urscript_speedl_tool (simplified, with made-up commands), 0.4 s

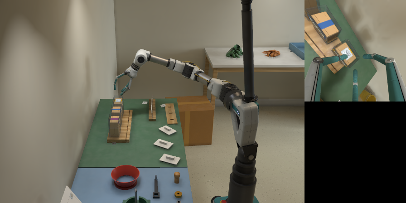R -233 960 2204, -53 84 2, -38 -27 88, 56, tips 0 -35 199, 30 17 199, -29 17 199. Base. Camera 1156, 0 43 90, 100 0 0

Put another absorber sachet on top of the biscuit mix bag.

speedl(in_tool([-0.213, 0.083, -0.009, 0.11, -0.19, 0.06]), a=5)
rq_move(173)
set_thumb([0.000, 0.000, 0.000])
set_index([0.000, 0.000, 0.000])
set_middle([0.000, 0.000, 0.000])
set_base([0.000, 0.000, 0.000])
